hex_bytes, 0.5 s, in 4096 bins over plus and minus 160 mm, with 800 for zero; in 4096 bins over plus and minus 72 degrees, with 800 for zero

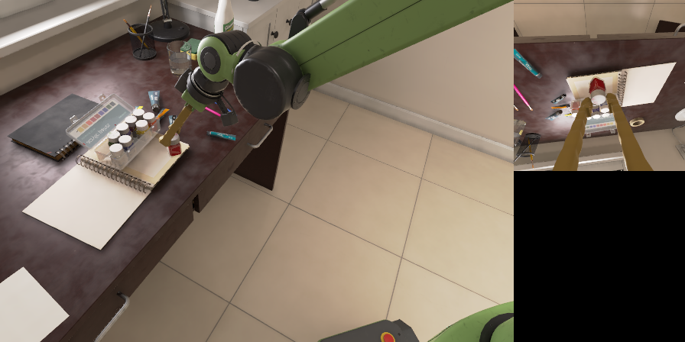R -148 500 555, -48 86 16, -32 0 -95, 28. Camera 630, 7 74 67, 100 -9 0

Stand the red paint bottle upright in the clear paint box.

2C79339D6655807530D02
